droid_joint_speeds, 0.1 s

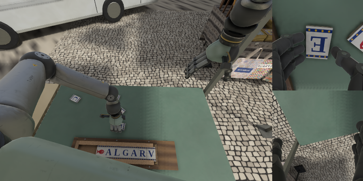R joints 132 28 -123 101 -72 33 68, 532 -174 453, 0 0 -100, 0 100 0, 126, tips 0 -75 145, 23 74 147, 0 74 147, -23 74 147. L joints 77 37 -125 105 -51 -19 -19, 390 203 37, -2 0 -100, 99 12 -2, 47, tips 0 33 145, 23 -31 146, 0 -31 146, -23 -31 146. Torso joints 911. Base. Head 14 53. Camera 128 19 809, 58 14 -80, 24 -97 0

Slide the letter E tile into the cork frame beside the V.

[0.00, 0.00, 0.00, 0.00, 0.00, 0.00, 0.00, 0.00, 0.000, 0.000, 0.000, 0.000, 0.000, 0.000, 0.000, 0.000, 0.000, 0.000, 0.000, 0.000, -0.09, -0.04, -0.02, -0.14, 0.09, 0.00, -0.09, 0.70, 0.000, -0.010, 0.000, 0.000, 0.000, 0.000, 0.000, 0.000, 0.000, 0.000, 0.000, 0.000, 0.000, 0.000, 0.000, 0.00, 0.00, 0.00]
